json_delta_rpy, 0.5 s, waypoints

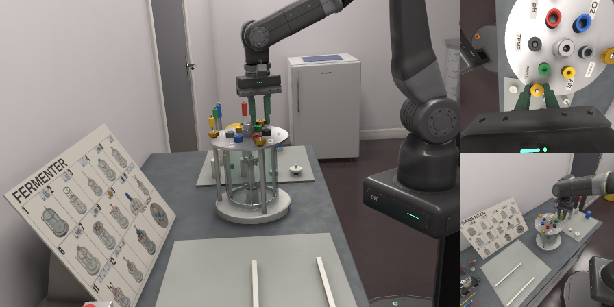R 423 -243 218, 0 0 -100, 95 -32 0, 26. Base. Camera 985 719 512, -41 -85 -32, -89 46 -8

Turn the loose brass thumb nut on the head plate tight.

{"arm": {"position": {"x": -0.2, "y": -0.4, "z": -0.4}, "rotation": {"roll": 0.0, "pitch": 0.1, "yaw": -64.7}, "grip": 0.15}, "base": {"forward": -0.1, "left": 0.3, "turn_left": 0.0}}
